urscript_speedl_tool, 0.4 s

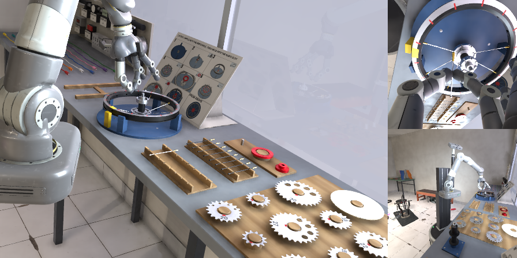R -147 414 1319, 24 97 5, 47 -16 87, 0, tips 0 -12 175, 30 106 171, 0 10 178, -30 106 170. Base. Camera 552, 6 38 92, 99 -15 0

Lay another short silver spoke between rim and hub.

speedl(in_tool([0.128, 0.046, 0.068, -0.24, -0.34, -0.86]), a=5)
rq_move(255)
set_thumb([0.000, 0.000, 0.000])
set_index([0.000, 0.000, 0.000])
set_middle([0.000, 0.000, 0.000])
set_ring([0.000, 0.000, 0.000])
set_base([0.000, 0.000, 0.000])
